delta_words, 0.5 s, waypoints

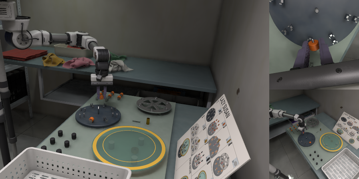R -145 474 1087, 0 100 1, -98 0 -21, 20. Base. Camera 579, 2 36 93, 100 -7 0

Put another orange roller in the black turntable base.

R right 35 down 8 near 118 ccw 15 tipright 1 close 20
